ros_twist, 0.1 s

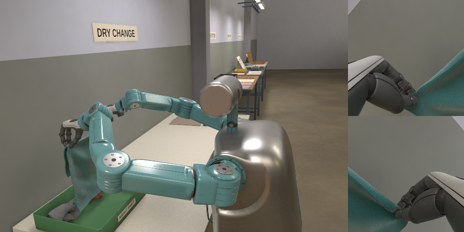R 710 -82 1175, 41 0 -91, 91 0 41, 2, tips 15 39 126, 22 55 126, 5 56 127. L 710 135 1173, 42 1 -91, -91 0 -42, 1, tips 16 -34 125, 21 -50 125, 6 -51 126. Base. Camera -51 919 1539, 35 -90 -26, -93 -35 -5

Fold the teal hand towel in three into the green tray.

right_twist: {linear: {x: 0.057, y: 0.004, z: -0.086}, angular: {x: 0.00, y: 0.00, z: 0.00}}
right_gripper: {position: 0.000}
right_thumb: {thumb_x: 0.000, thumb_y: 0.000, thumb_z: 0.000}
right_index: {index_x: 0.000, index_y: 0.000, index_z: 0.000}
right_middle: {middle_x: 0.000, middle_y: 0.000, middle_z: 0.000}
left_twist: {linear: {x: 0.051, y: -0.001, z: -0.075}, angular: {x: 0.00, y: 0.00, z: 0.00}}
left_gripper: {position: 0.000}
left_thumb: {thumb_x: 0.000, thumb_y: 0.000, thumb_z: 0.000}
left_index: {index_x: 0.000, index_y: 0.000, index_z: 0.000}
left_middle: {middle_x: 0.000, middle_y: 0.000, middle_z: 0.000}
cmd_vel: {linear: {x: 0.000, y: 0.000}, angular: {z: 0.00}}
